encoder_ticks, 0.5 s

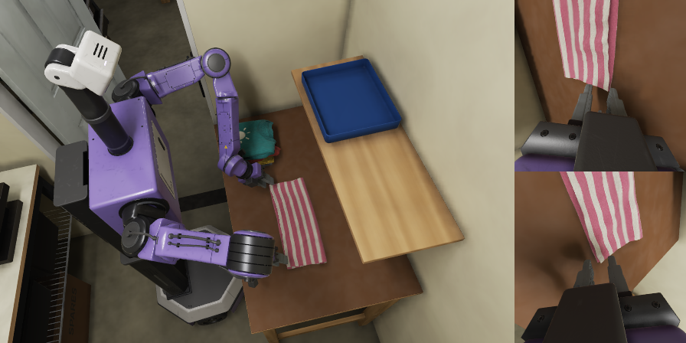R joints 118 30 5 135 -156 -63 85, 391 -279 50, 57 -9 -81, 79 -22 58, 27. L joints 100 9 41 116 -126 -68 49, 436 32 49, 57 -9 -82, -79 23 -57, 27. Torso joints 842. Base. Camera 315 -627 1223, 7 52 -85, 96 -27 -8
3387,2392,2108,3582,277,1327,3016,27,3189,2155,2519,3367,609,1277,2605,27,842,0,0,2048

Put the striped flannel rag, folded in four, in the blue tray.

3548,2302,2070,3562,448,1703,2890,38,3304,2137,2519,3280,951,1507,2108,38,842,0,0,2048
